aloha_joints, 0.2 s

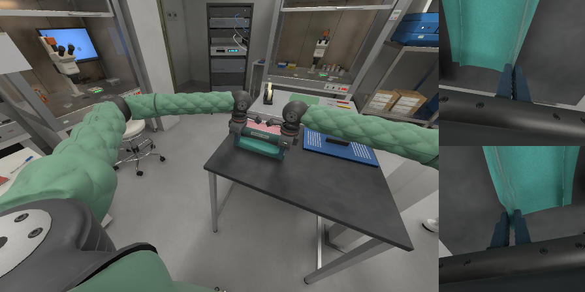R joints 88 29 -91 107 87 -89 -10, 709 13 803, 0 0 -100, 100 -2 0, 10. L joints 83 52 -84 113 85 -91 -30, 714 225 803, 0 -1 -100, -100 3 0, 4. Torso joints 502. Base. Camera 141 41 1271, 69 34 -64, 44 -90 0
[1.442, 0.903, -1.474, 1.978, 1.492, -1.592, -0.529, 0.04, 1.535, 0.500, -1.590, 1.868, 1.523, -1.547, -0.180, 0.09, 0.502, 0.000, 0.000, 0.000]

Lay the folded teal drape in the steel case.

[1.487, 0.882, -1.448, 1.936, 1.537, -1.639, -0.549, 0.00, 1.574, 0.493, -1.559, 1.829, 1.569, -1.584, -0.212, 0.05, 0.503, 0.000, 0.000, -0.001]
